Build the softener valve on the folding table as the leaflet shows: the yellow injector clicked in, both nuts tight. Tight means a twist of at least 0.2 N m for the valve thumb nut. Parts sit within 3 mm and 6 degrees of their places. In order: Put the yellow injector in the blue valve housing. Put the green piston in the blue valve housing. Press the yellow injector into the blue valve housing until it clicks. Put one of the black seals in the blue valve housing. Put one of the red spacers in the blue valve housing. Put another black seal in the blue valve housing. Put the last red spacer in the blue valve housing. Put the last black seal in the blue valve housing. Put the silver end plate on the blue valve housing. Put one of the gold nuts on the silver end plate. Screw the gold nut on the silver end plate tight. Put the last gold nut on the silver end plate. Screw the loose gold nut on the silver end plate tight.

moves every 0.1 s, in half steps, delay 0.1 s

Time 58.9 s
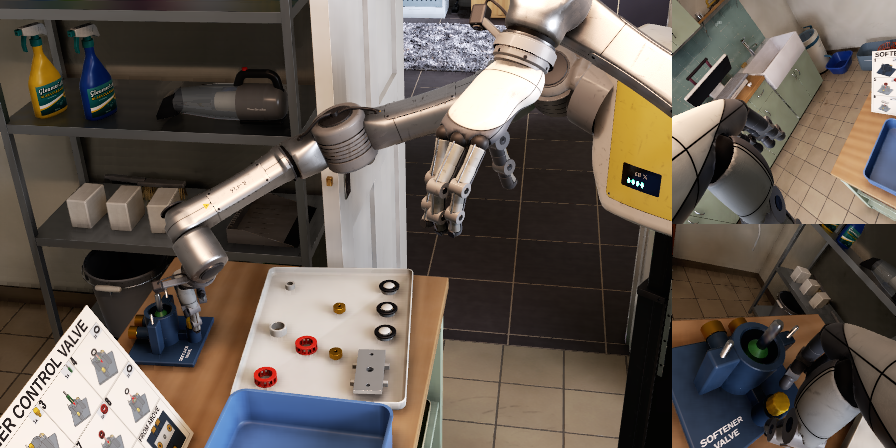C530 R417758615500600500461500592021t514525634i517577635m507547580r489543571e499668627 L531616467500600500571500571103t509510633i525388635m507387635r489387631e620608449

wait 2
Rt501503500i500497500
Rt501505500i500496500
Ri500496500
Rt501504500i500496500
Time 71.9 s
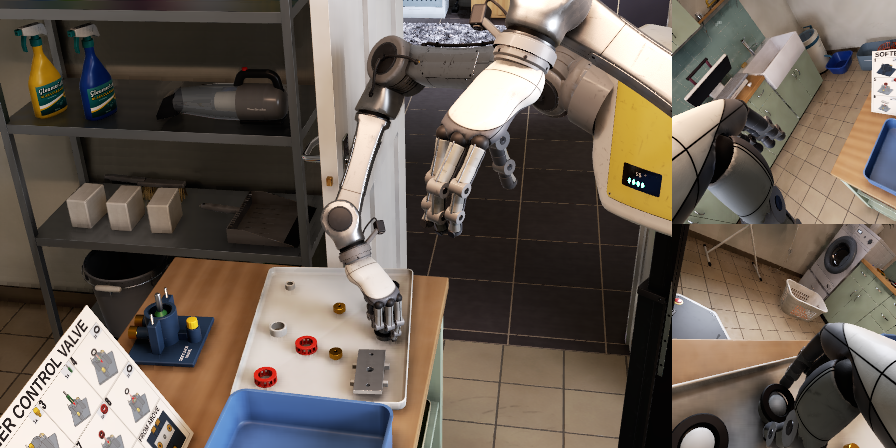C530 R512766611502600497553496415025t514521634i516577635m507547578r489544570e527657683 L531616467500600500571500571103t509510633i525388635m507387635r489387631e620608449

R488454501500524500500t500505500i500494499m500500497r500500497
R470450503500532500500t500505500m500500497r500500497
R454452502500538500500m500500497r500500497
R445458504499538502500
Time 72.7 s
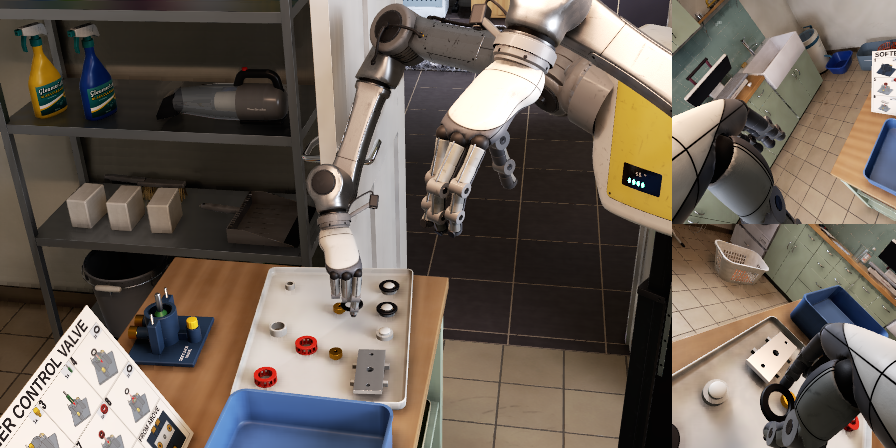C530 R495750612501600497509496400025t514521634i516577635m507547572r489545563e529642687 L531616467500600500571500571103t509510633i525388635m507387635r489387631e620608449

R433476505501538503500
R433478505501538503500
R431478504499538502500
R433478505499540502500
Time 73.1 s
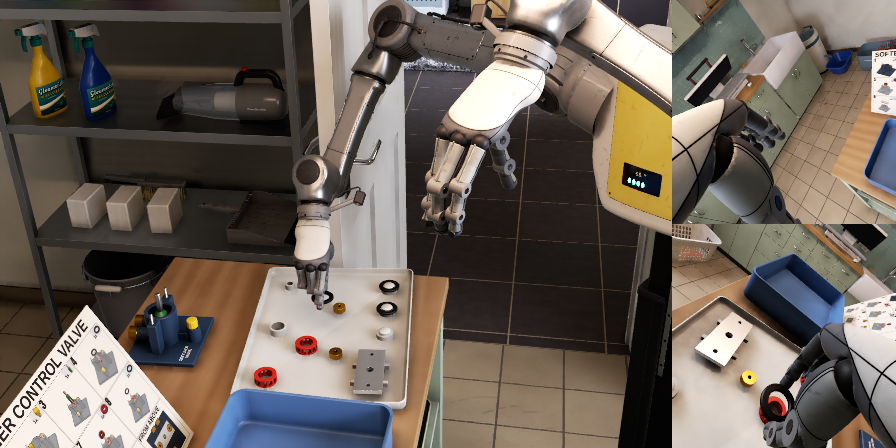C530 R480745613501600497481497402025t514521634i516577635m507547571r489545563e529640686 L531616467500600500571500571103t509510633i525388635m507387635r489387631e620608449

R433478505501538503500
R433478505501538503500
R434478503501538503500t500506499
R433478505501540503500t500506499
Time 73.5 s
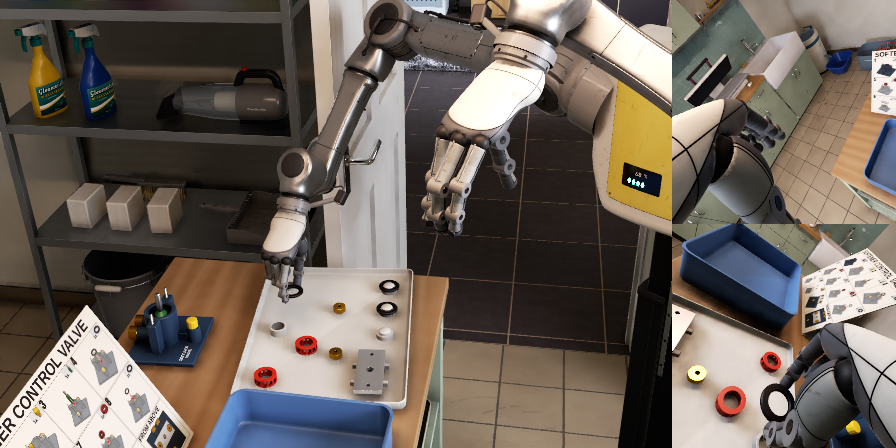C530 R466741614499600497455497411025t514521634i516577635m507547571r489545563e526638684 L531616467500600500571500571103t509510633i525388635m507387635r489387631e620608449

R431478504501540503500t500506499
R434480503499538502500t499506499
R431480504500538500500t499506499
R433482505502538501500t499506499
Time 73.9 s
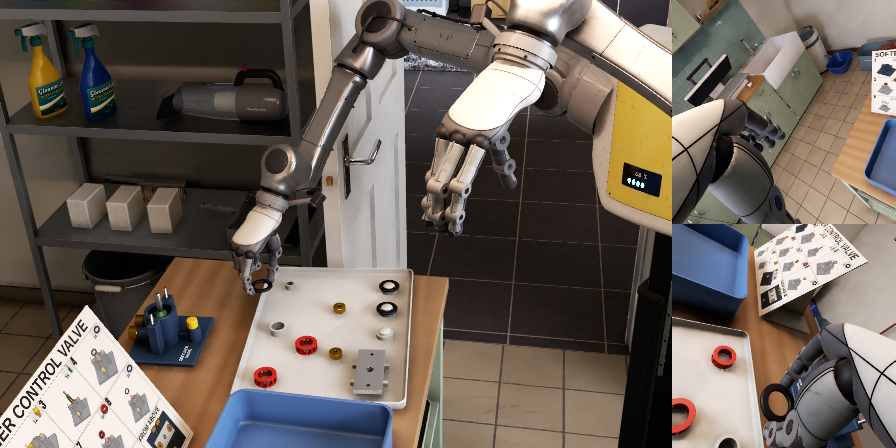C530 R451738614499600497432497426025t514521634i516577635m507547571r489545563e522635679 L531616467500600500571500571103t509510633i525388635m507387635r489387631e620608449

R433480505501538503500t499506499
R438484503501536503500t499506499
R437484505501536503500t499506499
R436484504502536501500t499506499
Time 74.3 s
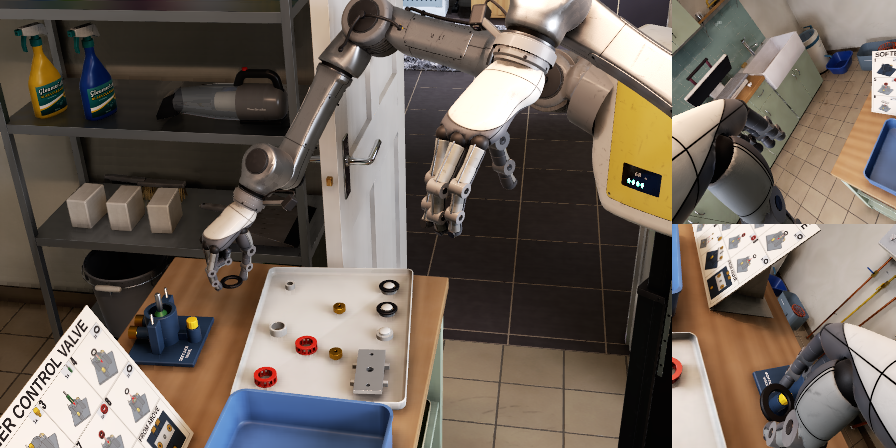C530 R437735615498600497415497447025t514521634i516577635m507547571r489545563e516631671 L531616467500600500571500571103t509510633i525388635m507387635r489387631e620608449

R433488505502538501500t499506499
R432488502502538501500t499506499
R431492504504538502500t499505499
R431494504504538502500t499505499
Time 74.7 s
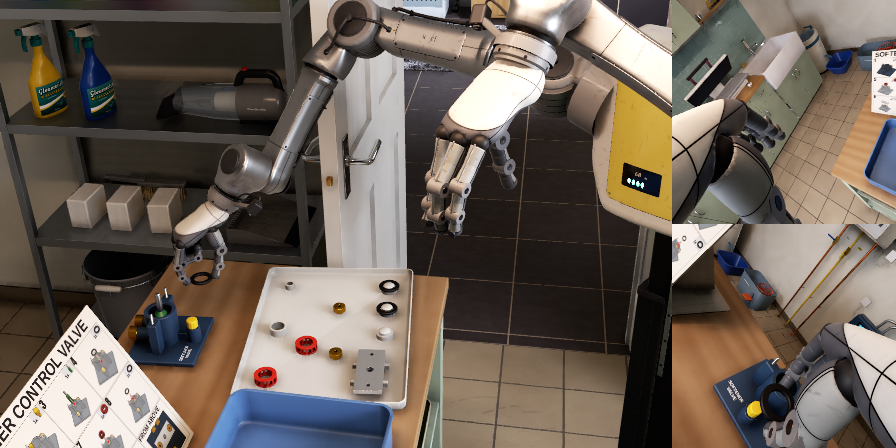C530 R422733616498600498404497471025t514521634i516577635m507547571r489545563e509628661 L531616467500600500571500571103t509510633i525388635m507387635r489387631e620608449

R432500502504538502500t499506499
R435504501503538504500t499506499e458518422
R440506500503534504500t499506499e462524423
R452508499501528503500t499506499e472532439
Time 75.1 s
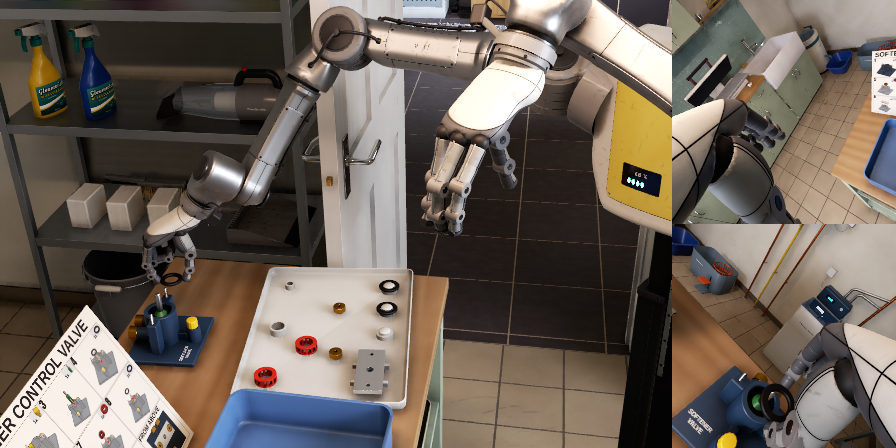C530 R408733617497600499400497498025t514521634i516577635m507547571r489545563e501630649 L531616467500600500571500571103t509510633i525388635m507387635r489387631e620608449

R471516499502520501500t499506499e481538457
R488516501502514501500t499506499e486532469
R498510499502508501500t499506499e492524480
R503504499t499506499
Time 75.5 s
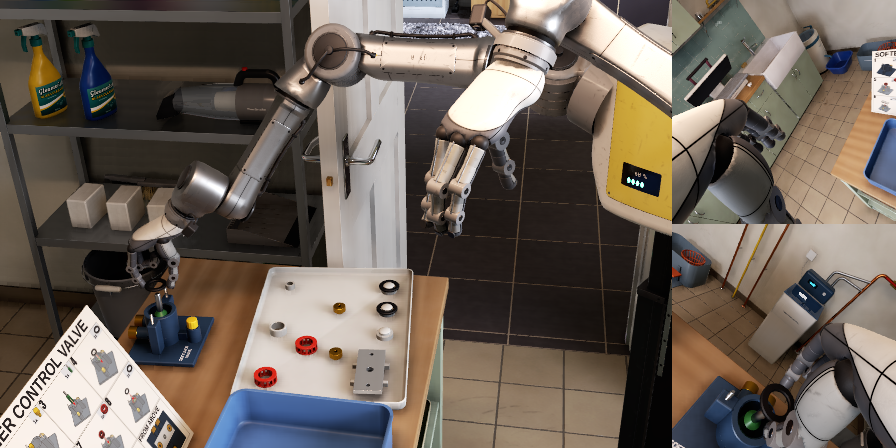C530 R402737617497600500401497511025t514521634i516577635m507547571r489545563e498634640 L531616467500600500571500571103t509510633i525388635m507387635r489387631e620608449

Rt498506499
R504498500502500501500t498506499
Rt498506499
Rt498506499
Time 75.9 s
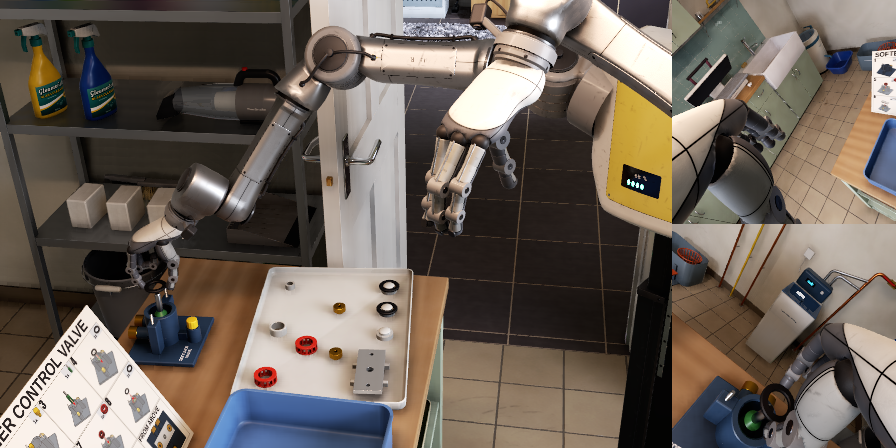C530 R401737617497600500401497512025t514521634i516577635m507547571r489545563e498636640 L531616467500600500571500571103t509510633i525388635m507387635r489387631e620608449

Rt498506499
Rt498506499
Rt498506499
R507496499t498506499
Rt498506499
Rt498506499
R504498500t498506499
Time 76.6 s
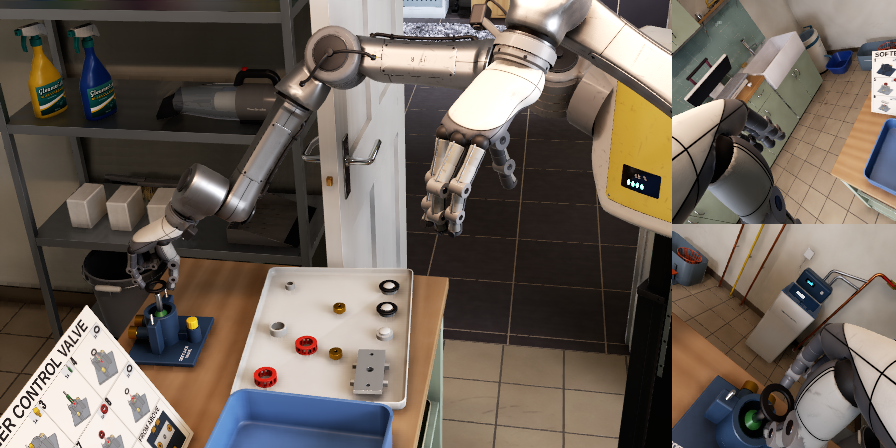C530 R402737617497600500401497512025t514521634i516577635m507547571r489545563e498635640 L531616467500600500571500571103t509510633i525388635m507387635r489387631e620608449

Rt498506499i501494499
R504506502t498506499
R504514502t498506499
R504526502t498506499
R503536499t498506499
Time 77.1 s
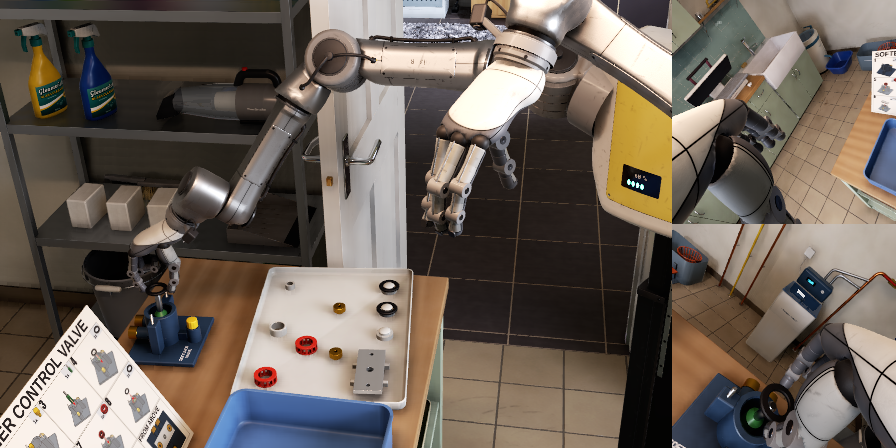C530 R402739617497600500401497512025t514521634i516577635m507547571r489545563e497637640 L531616467500600500571500571103t509510633i525388635m507387635r489387631e620608449

R504538500t498506499
R503532499t498506499
R504522500t498506499
R506514501t498506499
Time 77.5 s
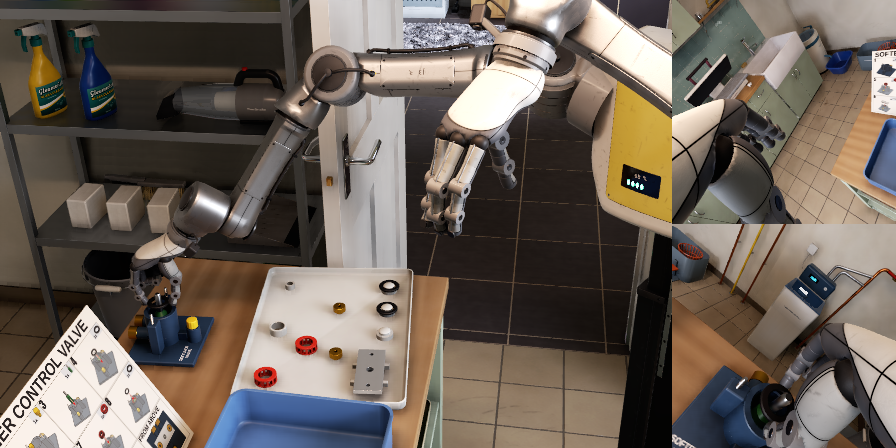C530 R401747617497600500401497512025t514521634i516577635m507547571r489545563e497643638 L531616467500600500571500571103t509510633i525388635m507387635r489387631e620608449

R504504500499500502500t498506499
Rt498506499
Rt498506499
Rt498506499i501495499
R504498500t498505499
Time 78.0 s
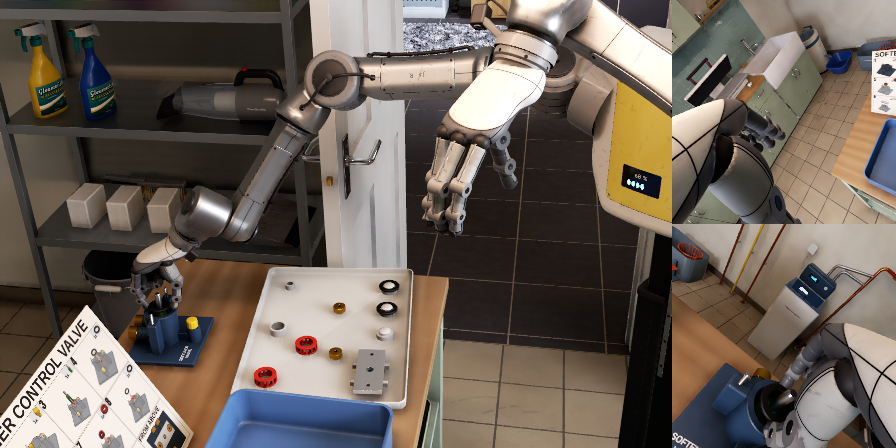C530 R401748617496600500401496512025t514521634i516576635m507547571r489545563e497645638 L532616467500600500571500571103t509510633i525388635m507387635r489387631e620608449

Rt499502500i500498500
Rt500499500i499500500
Ri500501500
Ri500501500
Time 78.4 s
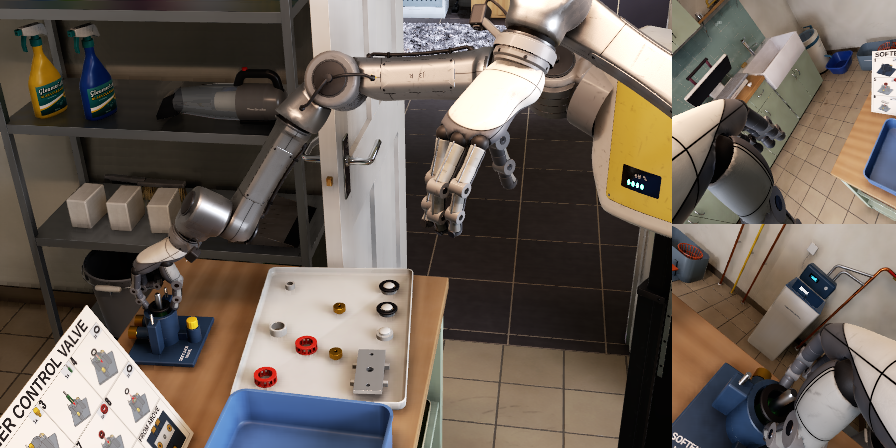C530 R401749617496600500401496512026t514520634i516577635m507547571r489545563e497645638 L531616467500600500571500571103t509510633i525388635m507387635r489387631e620608449

Rt500499500i500501500
Rt500498500i500503500
Rt499493500i500507500m500500502r500500502
Ri500508500m500500505r500499504
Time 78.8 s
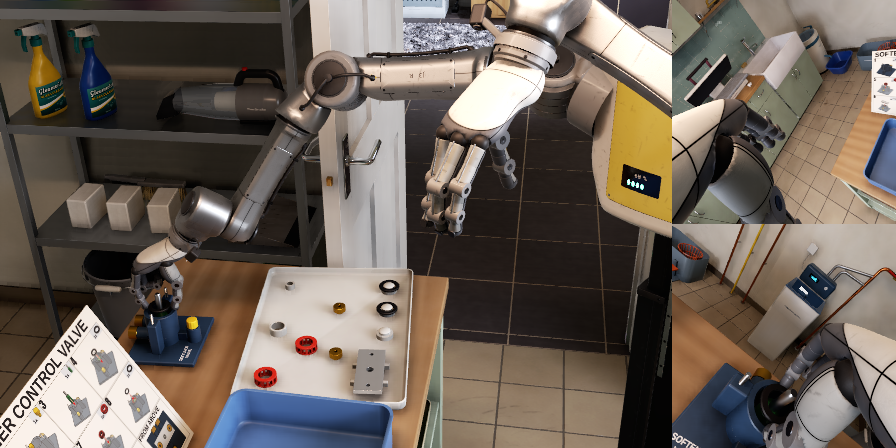C530 R401749617496600500401496512028t513519634i516579635m507547571r489545563e497645638 L531616467500600500571500571103t509510633i525388635m507387635r489387631e620608449

Rt499496500m500500506r500499506
Rt500499500m500500506r500499505
Rt500501500r500500504
Rr500500502
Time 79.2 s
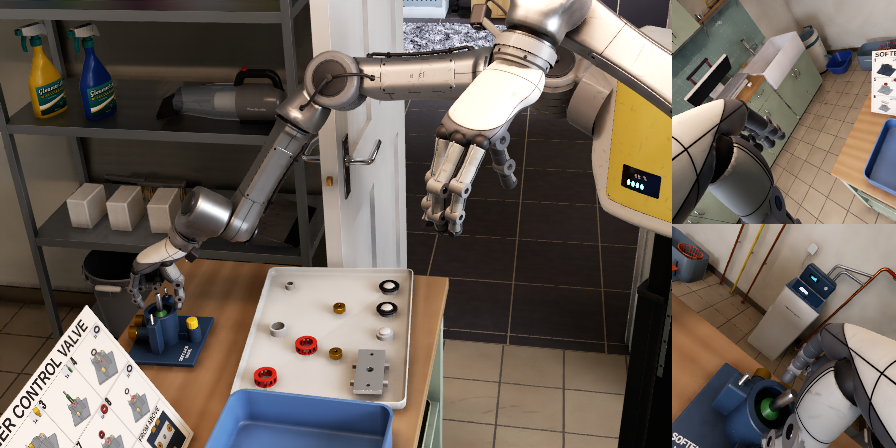C530 R401749617496600500401496512037t513513634i516586635m507547577r489544569e497645638 L531616467500600500571500571103t509510633i525388635m507387635r489387631e620608449

Rm500500501
R504496500
R504484500500498500500
R504470500500496500500
R510450498500492500500
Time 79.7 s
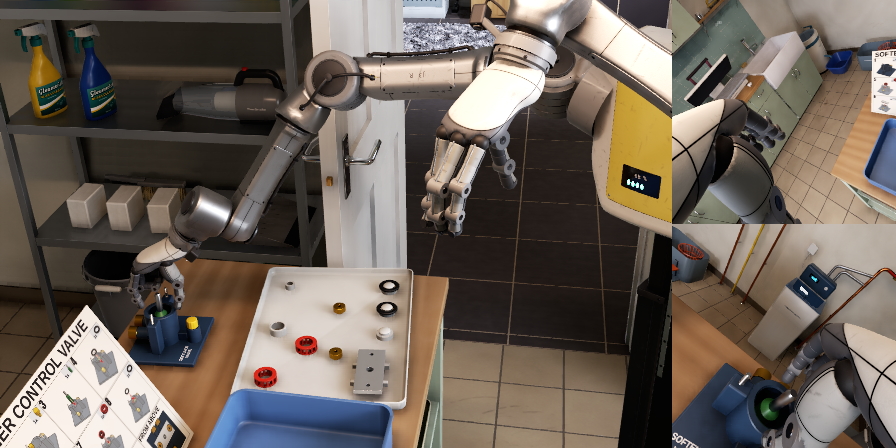C530 R401748617496600500401496511036t513514634i516586635m507547580r489544571e497645638 L531616467500600500571500571103t509510633i525388635m507387635r489387631e620608449

R519438494500488500500e503448513 Le496502500
R543440476501486498500e512440526
R569454456499484497500e515452534
R588474443499482497500e517468537
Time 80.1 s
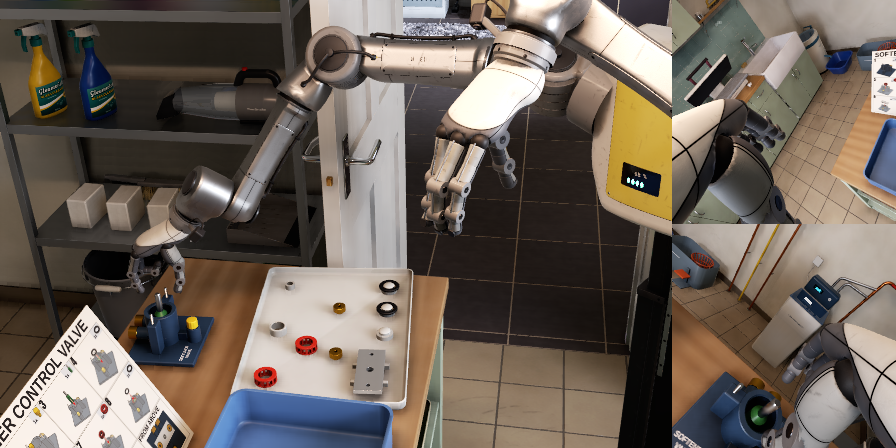C530 R405737615496600500400496504036t513514634i516587635m507547580r489544571e499634643 L531616467500600500571500571103t509510633i525388635m507387635r489387631e620608449

R594488439499480497500e515478529
R594496439499480497500
R595500438499482497500
R594506439499482497500
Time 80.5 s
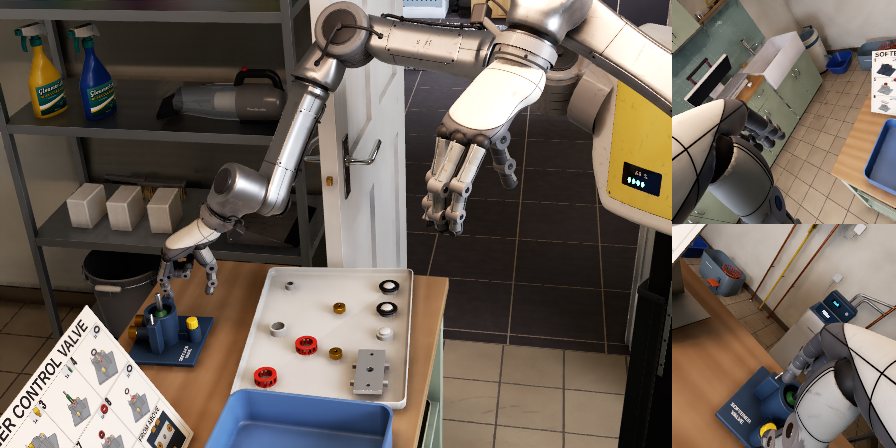C530 R423734603497600500400497491036t513514634i516587635m507547580r489544571e503628651 L531616467500600500571500571103t509510633i525388635m507387635r489387631e620608449

R594512439500482496500
R592522440500480496500
R586536442499480497500e491518487
R574554449499482497500
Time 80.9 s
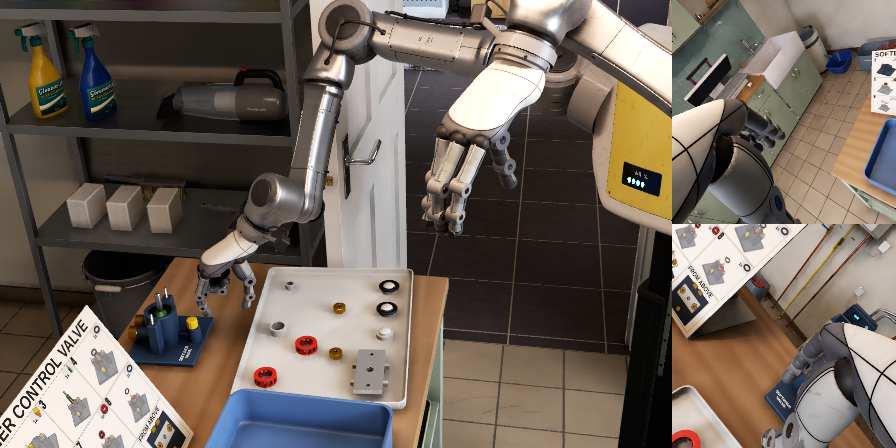C530 R441736591498600500402498478036t513514634i516587635m507547580r489544571e504628654 L531616467500600500571500571103t509510633i525388635m507387635r489387631e620608449

R560568460499482497500
R541570476499486497500
R523562489499488497500
R512544495498492499500
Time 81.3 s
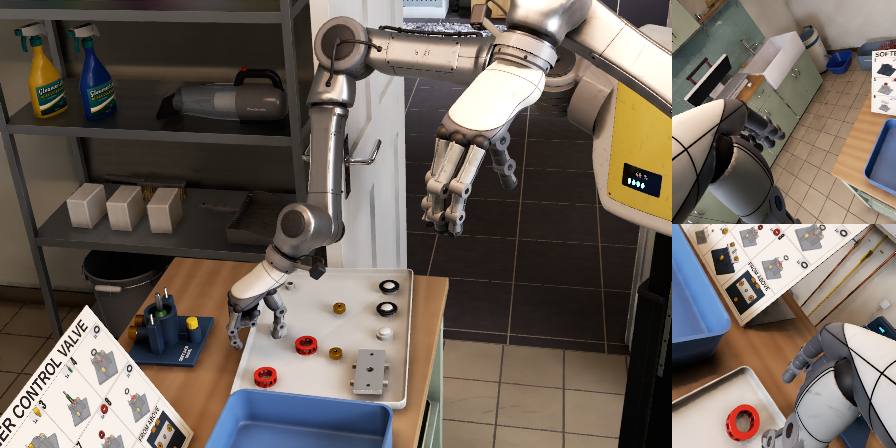C530 R453749583499600500406499467036t513514634i516587635m507547580r489544571e502636650 L531616467500600500571500571103t509510633i525388635m507387635r489387631e620608449

R507526499500494500500
R504510500
hold
hold
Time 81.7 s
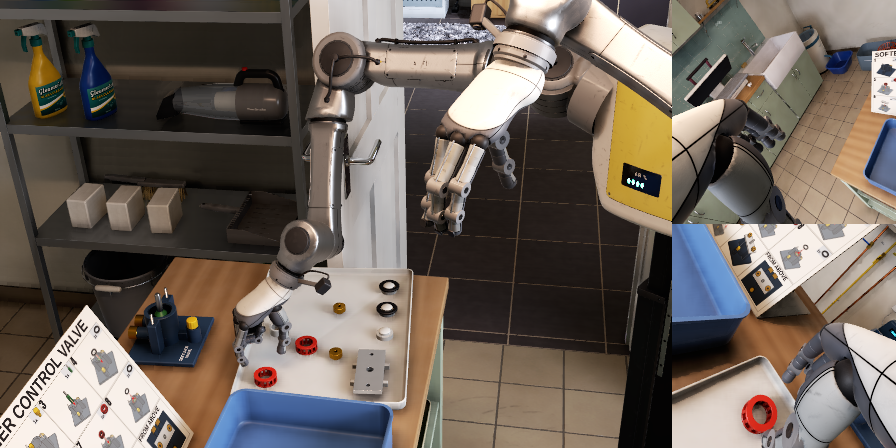C530 R454756582500600500407500462036t513514634i516587635m507547580r489544571e501642649 L531616467500600500571500571103t509510633i525388635m507387635r489387631e620608449

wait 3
R502498501
hold
hold
R500506500
R500516500
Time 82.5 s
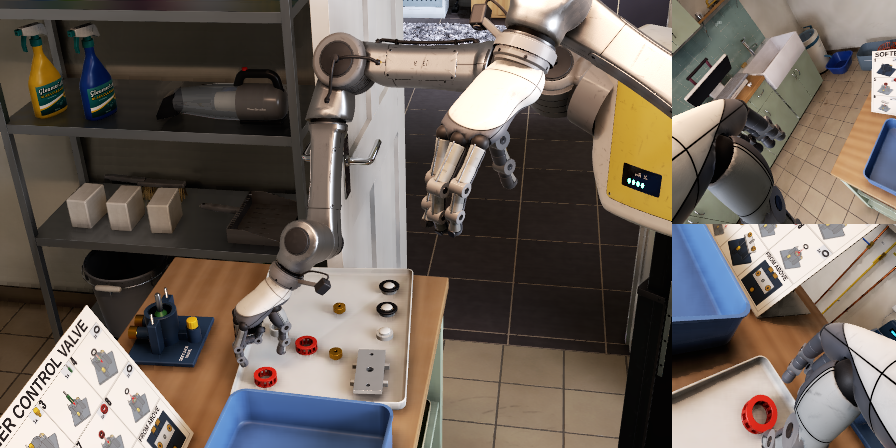C530 R454756582500600500407500463036t513514634i516587635m507547580r489544571e501642649 L531616467500600500571500571103t509510633i525388635m507387635r489387631e620608449

R500528500
R503536499e493530479
R503534499
R503528499
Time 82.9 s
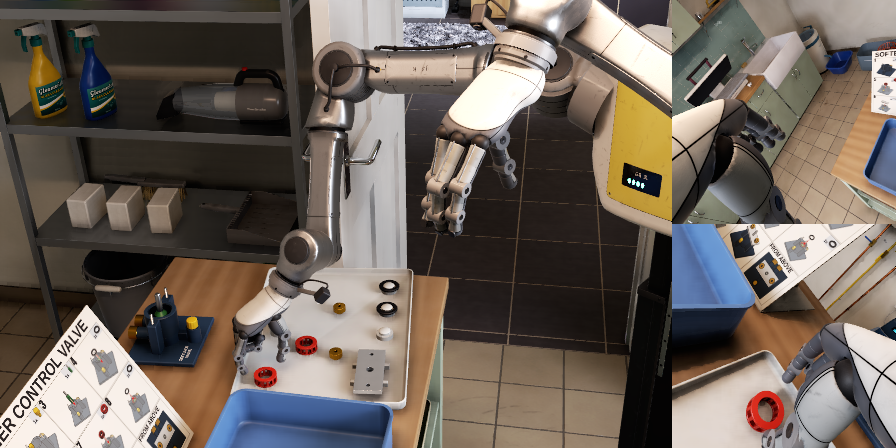C530 R454762582500600500407500463036t513514634i516587635m507547580r489544571e500646647 L531616467500600500571500571103t509510633i525388635m507387635r489387631e620608449

R504520500
R503510499
hold
hold
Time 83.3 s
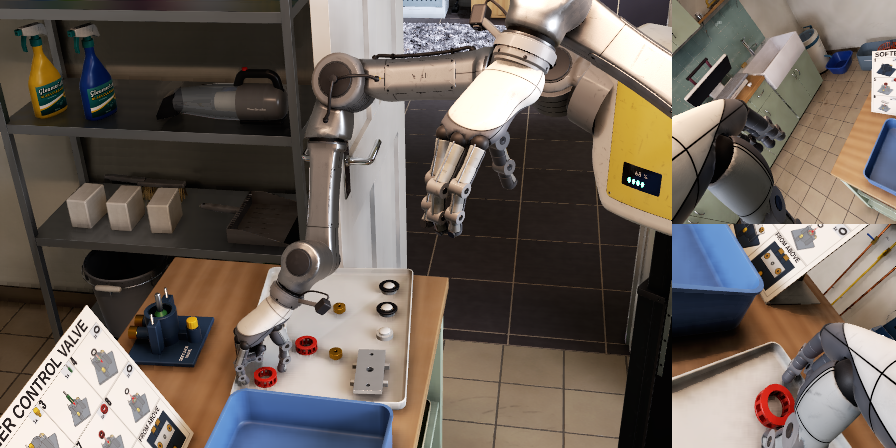C530 R454767582500600500407500463036t513514634i516587635m507547580r489544571e500650645 L531616467500600500571500571103t509510633i525388635m507387635r489387631e620608449

R502498501
hold
Ri500498500
Rt500503500i500495500
hold
Ri500495500
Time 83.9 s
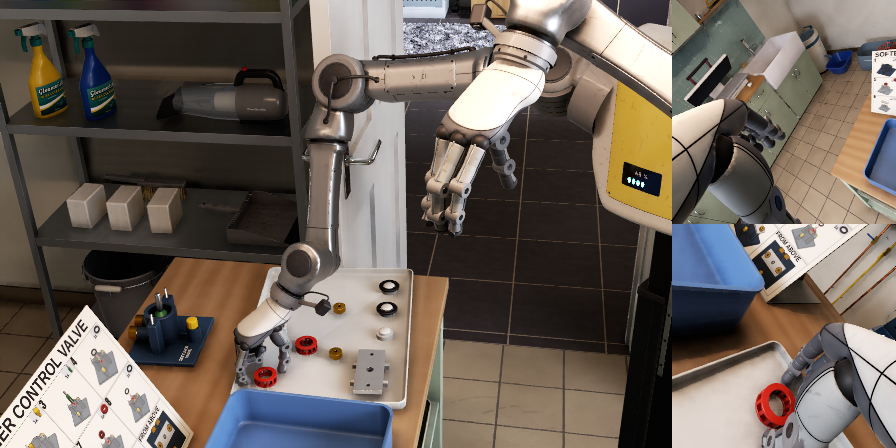C530 R454767582500600500407500463034t513516634i516584635m507547580r489544571e500650645 L531616467500600500571500571103t509510633i525388635m507387635r489387631e620608449

Rt500503500i500495500
Ri500495500
Rt500503500i500495500
Rt501504500i500495500
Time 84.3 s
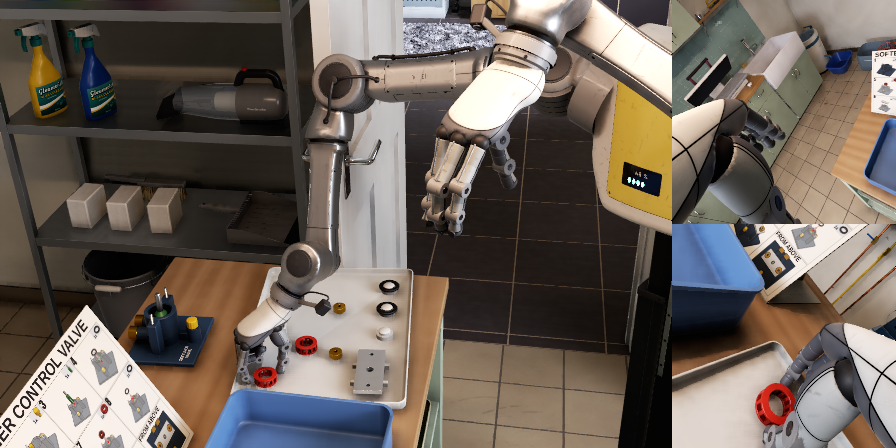C530 R454767582500600500407500463028t513519634i516578635m507547580r489544571e500650645 L531616467500600500571500571103t509510633i525388635m507387635r489387631e620608449

Rt501504500i500495500
Rt500501500i500499500
Rt500505499i501495499m500500499r500500499
Rt500509499i501491498m500500496r500500497
Rt500511498i501489497
Rt501512498i501489497m500500497r500500497
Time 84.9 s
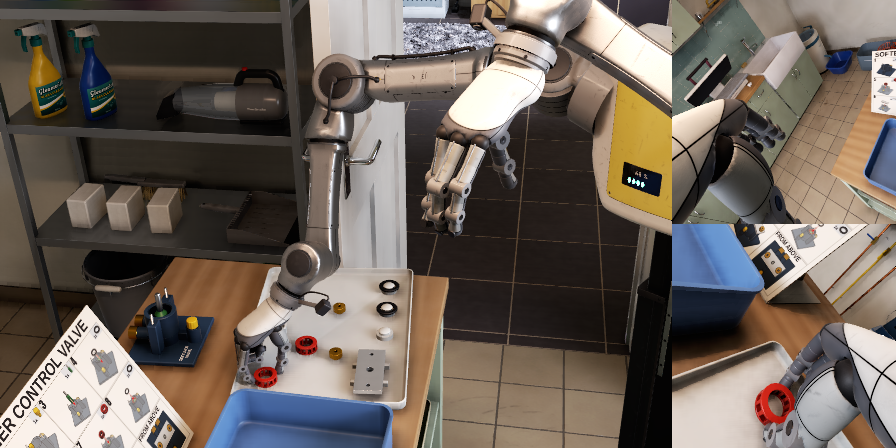C530 R454767582500600500407500463025t514521634i517575635m507547578r489544570e500650645 L531616467500600500571500571103t509510633i525388635m507387635r489387631e620608449

Rt500512498i501489498m500500497r500500497
Rt500512498m500500497r500500497
R503494499t500511498m500500497r500500497
R503486499t501511498m500500497r500501497
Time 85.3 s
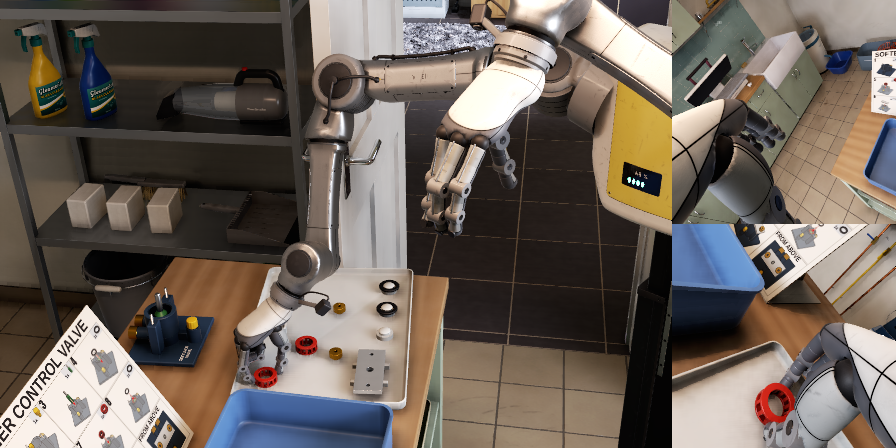C530 R454767582500600500407500463024t514521634i516575635m507547574r489544566e500650645 L531616467500600500571500571103t509510633i525388635m507387635r489387631e620608449

R502472501500502500500t501511498m500500497r500501497
R502452501t501511498m500500497r500501497
R501432503500504500500t500511498m500500497r500501498
R492410507500504500500t500511498m500501498r500501498
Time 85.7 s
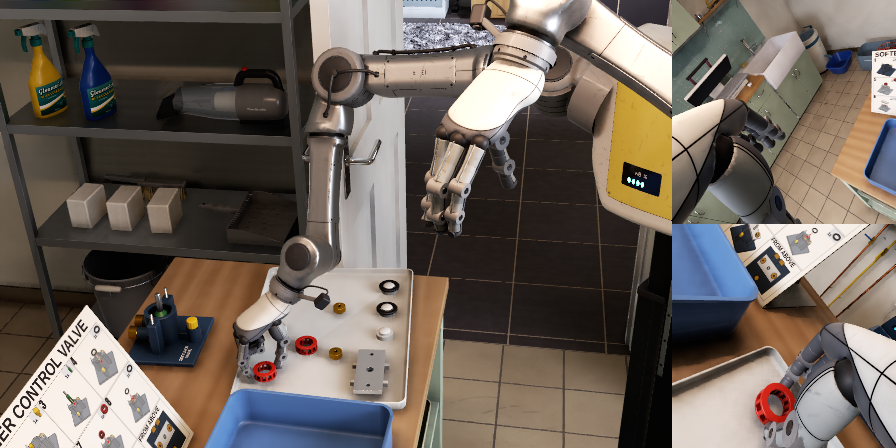C530 R454762582500600500407500463024t514521634i516575635m507547570r489545562e500646647 L531616467500600500571500571103t509510633i525388635m507387635r489387631e620608449

R481398515500506500500t500511498m500501498r500501499e509426518
R465398525500506500500t500511498r500501499e514428522
R451410536500506500500t500511498e513440515
R433430550500506500500t500511498e509458509
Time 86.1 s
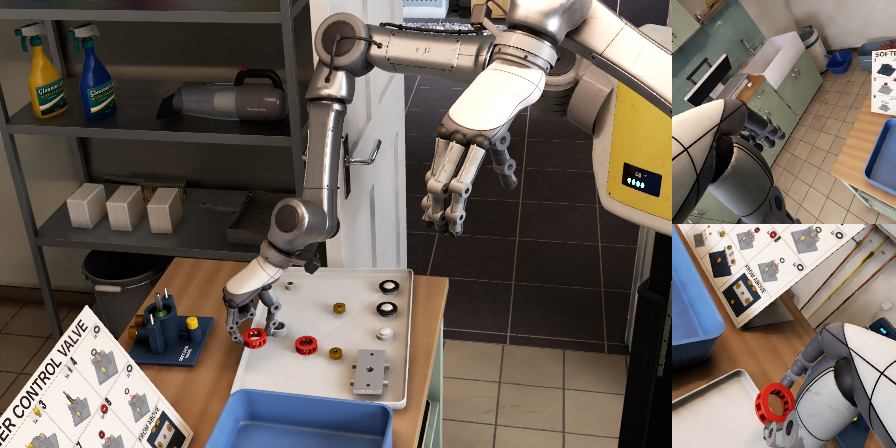C530 R449743585500600500406500467024t514521634i516575635m507548568r489546560e503632652 L532616467500600500571500571103t509510633i525388635m507387635r489387631e620608449

R419450556500506500500t500511498e504478502
R412472561502506501500t500511498e498494495
R409484562502506501500t500511498e492504485
R408492564501506503500t500511498e483512471
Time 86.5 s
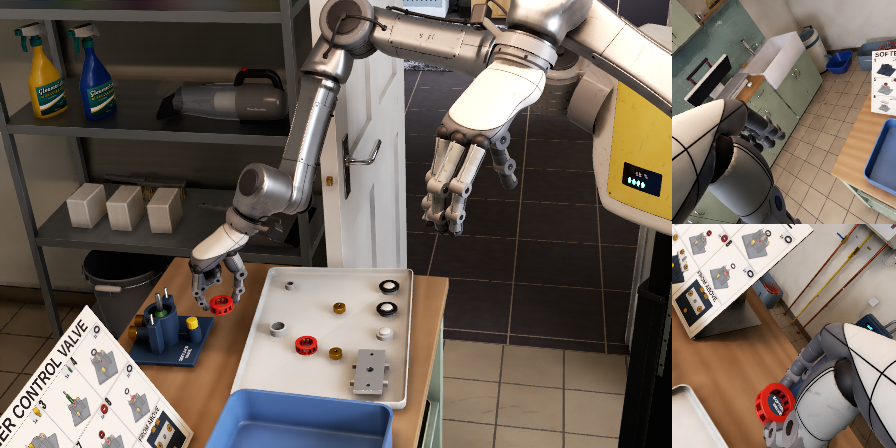C530 R433733596500600500404500471024t514521634i516575635m507548568r489546560e505626654 L531616467500600500571500571103t509510633i525388635m507387635r489387631e620608449

R411496563501506503500t500511498i502488497
R414500562501506503500t500511498
R418502558500506500500t500511498
R431508549502506501500t500511499
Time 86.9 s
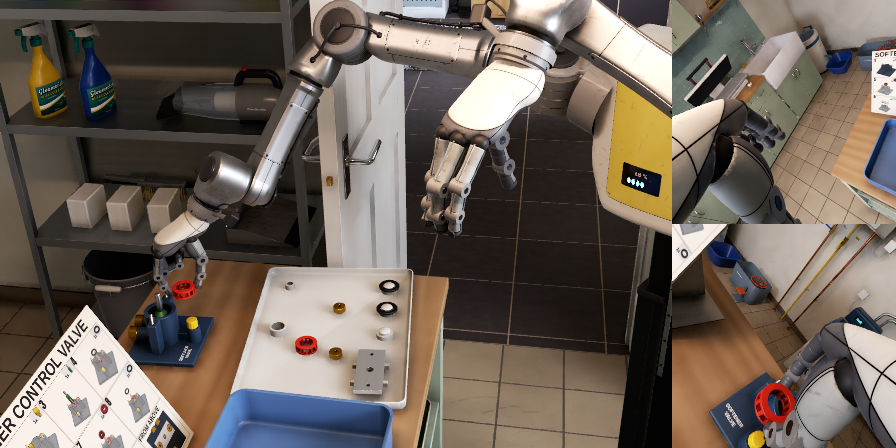C530 R414733609500600500403500475024t514521634i516574635m507548567r489546560e501627648 L531616467500600500571500571103t509510633i525388635m507387635r489387631e620608449

R447508534t499511499i501489498
R472514522503502504500t499511499
R487512509t500512498
R500508504501502503500t500512498
